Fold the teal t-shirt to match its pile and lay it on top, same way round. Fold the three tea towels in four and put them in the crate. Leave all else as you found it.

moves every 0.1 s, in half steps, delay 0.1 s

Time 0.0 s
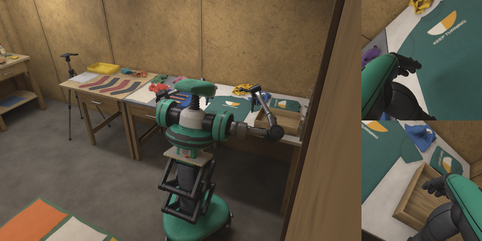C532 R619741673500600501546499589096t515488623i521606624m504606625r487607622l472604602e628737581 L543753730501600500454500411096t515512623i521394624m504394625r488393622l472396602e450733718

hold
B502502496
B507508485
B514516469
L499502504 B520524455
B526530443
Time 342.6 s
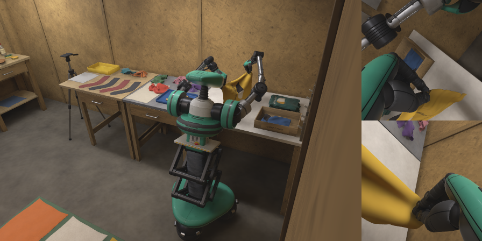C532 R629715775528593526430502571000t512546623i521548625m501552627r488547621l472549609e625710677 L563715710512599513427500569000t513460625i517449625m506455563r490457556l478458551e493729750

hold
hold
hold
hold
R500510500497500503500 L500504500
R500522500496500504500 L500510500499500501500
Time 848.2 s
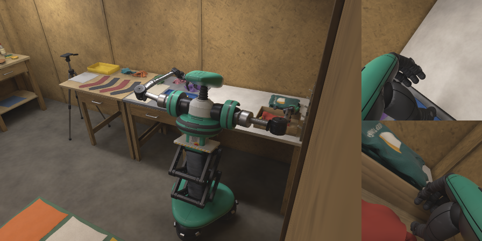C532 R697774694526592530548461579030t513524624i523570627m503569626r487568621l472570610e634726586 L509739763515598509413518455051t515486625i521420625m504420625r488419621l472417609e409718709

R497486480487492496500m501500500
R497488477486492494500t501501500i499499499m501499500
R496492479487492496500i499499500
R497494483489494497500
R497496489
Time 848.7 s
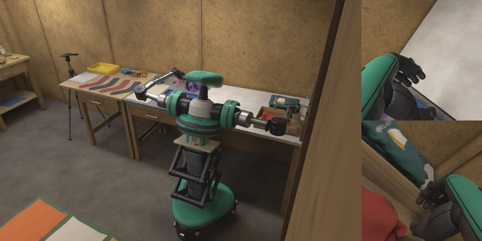C532 R696771689528594522540468586029t515525624i521569625m504569625r487569621l473571610e632725584 L509739763515598509413518455051t515486625i521420625m504420625r488419621l472417609e409718709

Rt500500501
hold
hold
hold
R499502501
R497502503
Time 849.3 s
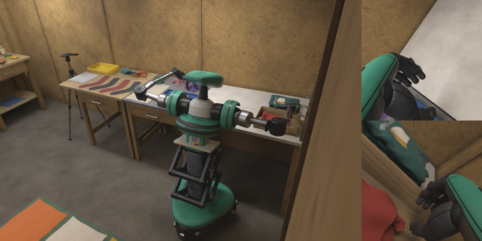C532 R696771688528594521540469586029t515525625i521569626m504569625r487569621l473571610e632725583 L509739764515598509413518455051t515486625i521420625m504420625r488419621l472417609e409718709

R494506503499500499500
R493506504
R493508504e501508501
R493508504
R494508506
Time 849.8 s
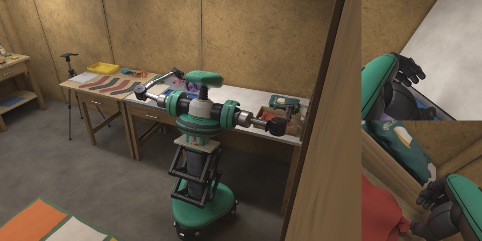C532 R694773689528594520540469587029t515525625i521569626m504569625r487569621l473571610e632726584 L509739764515598509413518455051t515486625i521420625m504420625r488419621l472417609e409718709

R494508503
R496508501501498499500
R497510500
R500510500
R500510500
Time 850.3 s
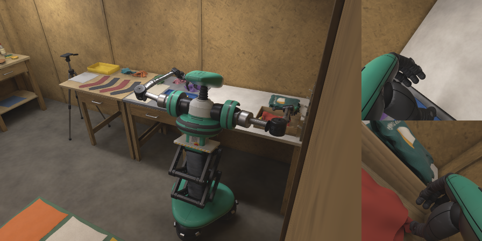C532 R693775689529593521539469587029t515525625i521569626m504569625r487569621l473571610e632726584 L509739763515598509413518455051t515486625i521420625m504420625r488419621l472417609e409718709

R500510500
R500510500
R500510500
R501512499
R501512499
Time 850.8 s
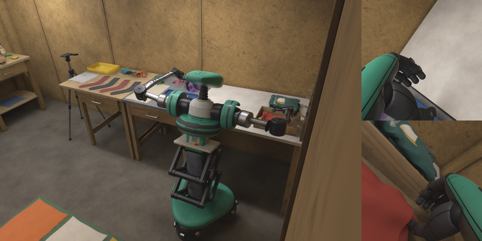C532 R694778689529594521539469587029t515525625i521569626m504569625r487569621l473571610e633726584 L509739764515598509413518455051t515486625i521420625m504420625r488419621l472417609e409718709

R501510499
R501510499
R501512499
R501512499
R504512499
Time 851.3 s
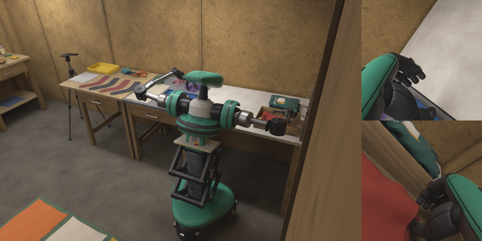C532 R694781689529593521539469587029t515525625i521569626m504569625r487569621l473571610e633726584 L509739764515598509413518455051t515486625i521420625m504420625r488419621l472417609e409718709

R504510499
R501510499
R500500500t501499500
R499498501t501498500
hold
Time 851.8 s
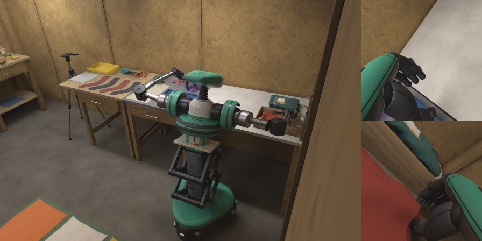C532 R694782689529594521539469587028t515526624i521569626m504569625r487569621l473571610e633726585 L509739763515598509413518455051t515486625i521420625m504420625r488419621l472417609e409718709

Rt501498500
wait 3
R500502500
R500504500
R500506500
hold
Rt501498500
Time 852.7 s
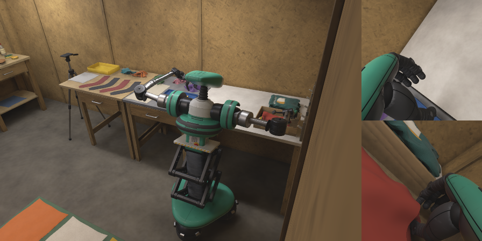C532 R694782689529593521539469587028t515525624i521569626m504569625r487569621l473571610e633726585 L509739763516598509413518455051t515486625i521420625m504420625r488419621l472417609e409718709

R501506501
R503504503
R503504506
hold
Rt502498501
hold
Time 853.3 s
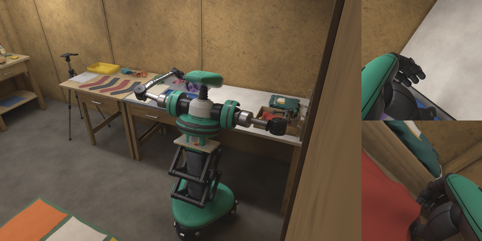C532 R694782690529593521539469587029t514524624i521569626m504569625r487569621l473571610e634726585 L509739763515598509413518455051t515486625i521420625m504420625r488419621l472417609e409718709

hold
R501506501i500498500
R503506503t501504500i500494500m500495500r500496500l500496500
hold
R503508503t501504500i500494500r500496500l500496500
Rt500503500i500494499m500495500r500496500l500495500
R503506503t501503500i500494499m500495500r500496500l500495500
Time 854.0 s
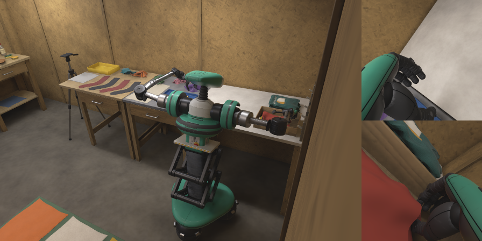C532 R695782690529594521539469587017t514530624i521561626m504563625r487564621l473567610e634727586 L509739763515598509413518455051t515486625i521420625m504420625r488419621l472417609e409718709

Ri500494500r500496500l500494500
R504506501t501502500m500495500r500496500l500494500
Rt501502501i500496500m500495500r500496500l500494500
R503506503i500494500m500495500r500495500l500494499
Rt500502501m500495500r500495500l500494499
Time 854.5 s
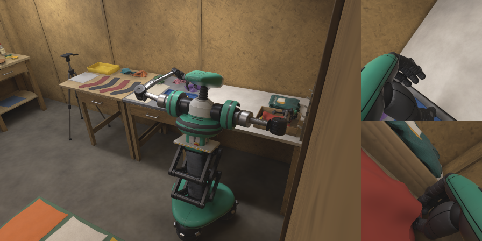C532 R695783691529593521539469587005t514535624i521554626m504556625r487558621l473557610e634727587 L509739763515598509413518455051t515486625i521420625m504420625r488419621l472417609e409718709

Rt501503500i500494499m500495500r500495500l500494500
R503504503t501504500i500494498m500495500r500495500
Rt501504501m500495500r500495500l500495500
R503504503t501505500m500494499r500495500
Rt502512496i499493497m500495497r500495500
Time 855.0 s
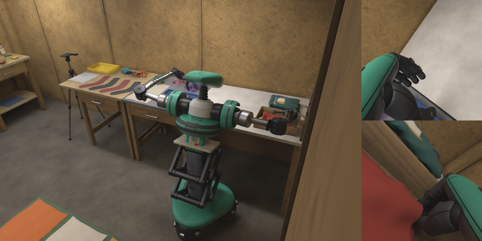C532 R695783691529593521539469587000t514536625i522550625m504551627r487550622l472549609e635727587 L509739763516598509413518455051t515486625i521420625m504420625r488419621l472417609e409718709

Rt503524490i498486494m501491495
R501506501t505533484i497481491m501488494
hold
Rm501489494
hold
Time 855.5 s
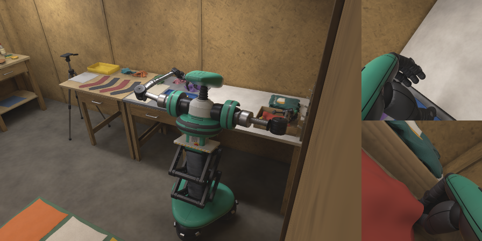C532 R695783692529593521539469587000t515541624i522550625m504549626r487547622l472549609e635727587 L509739763515598509413518455051t515486625i521420625m504420625r488419621l472417609e409718709

hold
hold
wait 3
R500498500
R500496500500502500500
R501492501501502501500
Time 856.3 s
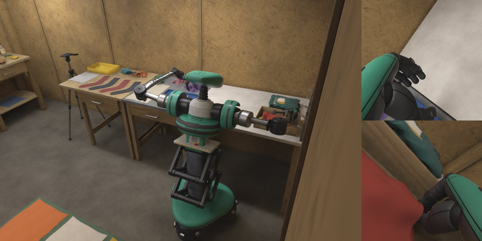C532 R695783691529594521539469587000t516541624i522550626m507550626r487547622l472549609e635727587 L509739763515598509413518455051t515486625i521420625m504420625r488419621l472417609e409718709

R501490501501502501500
R501488501503502503500
R501488501504502501500
R503488503504502501500
R504490504504502501500
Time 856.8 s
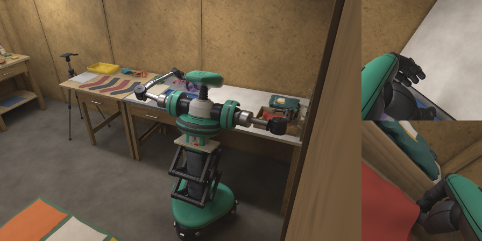C532 R696780692528593522541467585000t516541624i522550626m507550626r487547622l472549609e635727587 L509739763515598509413518455051t515486625i521420625m504420625r488419621l472417609e409718709

R504490504507502501500
R504492504508502503500
R504494504507502501500
R504496504504502501500
R503496503503500500500
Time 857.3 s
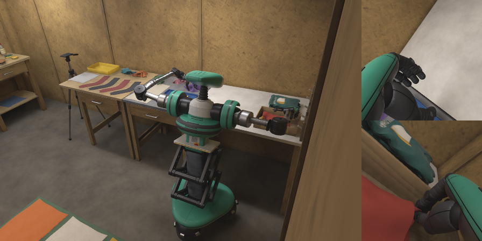C532 R697779693527593527543464583000t516541624i522550626m507550626r487547622l472549609e635727587 L509739763515598509413518455051t515486625i521420625m504420625r488419621l472417609e409718709

hold
hold
hold
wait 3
R500500500501500501500
R501500501504502501500
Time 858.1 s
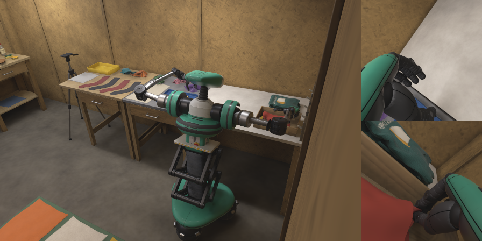C532 R697778694526592528543463582000t516541624i522550626m507550626r487547622l472549609e635727587 L509739764515598509413518455051t515486625i521420625m504420625r488419621l472417609e409718709

R501502504506502500500
R501502507508502500500
R503502508508502500500
R504502507508502500500
R504504507506502500500
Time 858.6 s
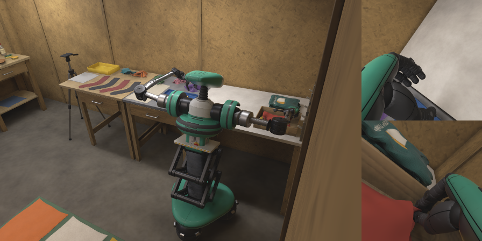C532 R698779696527591533545458579000t516541624i522550626m507550626r487547622l472549609e635727588 L509739764515598509413518455051t515486625i521420625m504420625r488419621l472417609e409718709

R503508506504502501500
R501510504
R500508503503502500500
R501504501
hold
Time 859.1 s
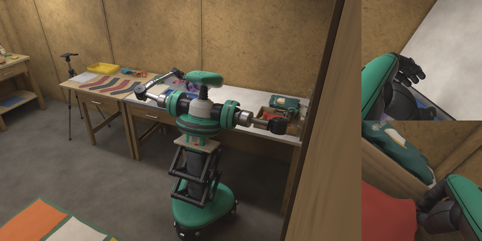C532 R698781697527590535546456577000t516541624i522550626m507550626r487547622l472549609e636728589 L509739764515598509413518455051t515486625i521420625m504420625r488419621l472417609e409718709

R500500500
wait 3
R500502500t503525488i497483492m498492495r500502500l500502500
Rt501511495i498497498m498500497r500508501l499507501
R500504500t500495500i499505499m498510499r499517502l499512501
R500504497t500489501i500513500m499513500r500512500l500513500
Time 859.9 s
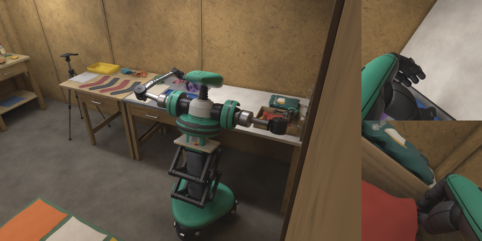C532 R698781697527590535546456577000t515542623i521553626m504553625r487554622l471555610e636728589 L509739764515598509413518455051t515486625i521420625m504420625r488419621l472417609e409718709

R500504497t501486501i500513499m499513500r501507499
R501502496t500490501m500511500r501504499l501506499
Rt500496500i500503500m500508500l501504500
R503500497t500498501
R504500496m500503501
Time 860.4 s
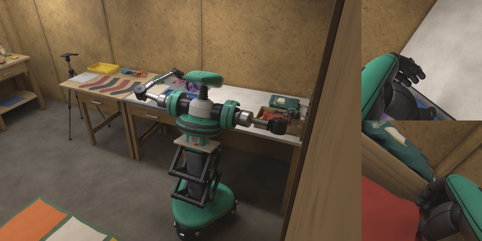C532 R698782696527590535546456577020t515530624i521565625m504566624r488564622l473566609e636728589 L509739763515598509413518455051t515486625i521420625m504420625r488419621l472417609e409718709

R504498496i500499500
R506496497m500501501
R504494499m500499501
Rt500501500
Rm500498500
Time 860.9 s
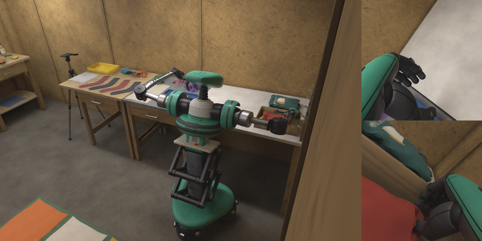C532 R699781695527590535546456577021t515529625i521564625m504567626r488564622l473566609e635727588 L509739764515598509413518455051t515486625i521420625m504420625r488419621l472417609e409718709

Rm500497500
hold
R500498500m500498500
R500494500499500499500
R503488500497500497500
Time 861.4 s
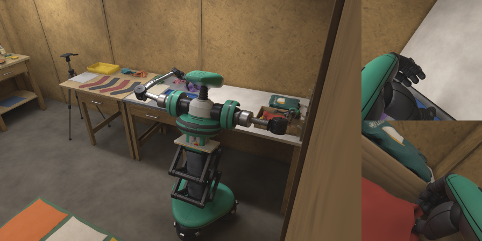C532 R700781695527590535546456577019t515530625i521564625m504564626r488564622l473566609e635727588 L509739764515598509413518455051t515486625i521420625m504420625r488419621l472417609e409718709

R503480500496502496500
R503476500493502496500
R501472499494502497500
R500474500
R500474500496500501500
